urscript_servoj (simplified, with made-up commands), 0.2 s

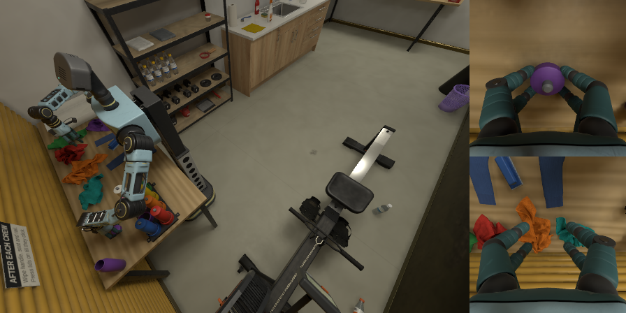R joints 72 93 -67 135 94 -93 -48, 331 -329 1102, 0 0 -100, 0 100 0, 53, tips 19 -35 131, 19 35 131, -19 34 131, -19 -34 131. L joints 52 35 -82 78 62 -70 -46, 480 191 818, 0 0 -100, 1 100 0, 35, tips 19 25 131, 19 -26 131, -19 -26 131, -19 25 131. Torso joints 813. Base. Camera 73 878 1869, -36 -43 -83, -71 70 -5
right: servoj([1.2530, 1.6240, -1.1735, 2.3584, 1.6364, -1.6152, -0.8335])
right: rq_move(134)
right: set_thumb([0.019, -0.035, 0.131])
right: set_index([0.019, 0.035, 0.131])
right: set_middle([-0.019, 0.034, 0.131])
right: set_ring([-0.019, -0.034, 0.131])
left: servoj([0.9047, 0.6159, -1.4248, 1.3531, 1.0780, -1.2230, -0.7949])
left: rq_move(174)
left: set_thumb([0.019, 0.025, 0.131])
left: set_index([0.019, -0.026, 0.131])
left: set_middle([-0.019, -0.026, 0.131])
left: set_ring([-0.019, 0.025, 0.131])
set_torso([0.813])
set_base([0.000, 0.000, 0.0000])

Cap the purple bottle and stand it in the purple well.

right: rq_move(133)
right: set_middle([-0.019, 0.035, 0.132])
left: servoj([0.9195, 0.6363, -1.4168, 1.3972, 1.0845, -1.2518, -0.7804])
left: rq_move(208)
left: set_thumb([0.018, 0.004, 0.123])
left: set_index([0.019, 0.006, 0.118])
left: set_middle([-0.019, 0.006, 0.117])
left: set_ring([-0.019, -0.006, 0.117])
